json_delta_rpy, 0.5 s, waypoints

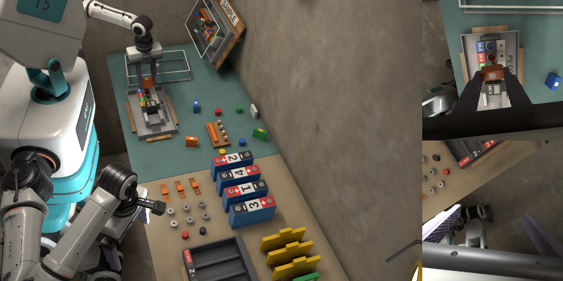R 289 -330 267, 0 0 -100, -42 -91 0, 128. L 271 448 134, 0 1 -100, 94 33 0, 43. Base. Camera 421 -806 1187, 7 66 -75, 100 -4 6

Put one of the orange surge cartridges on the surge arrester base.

{"right": {"position": {"x": 0.0, "y": 0.1, "z": 0.1}}, "left": {"position": {"x": 26.0, "y": -95.3, "z": -16.6}, "rotation": {"roll": -0.2, "pitch": -0.1, "yaw": -3.8}, "grip": 0.27}, "base": {"forward": 0.1, "left": 0.0, "turn_left": 0.0}}
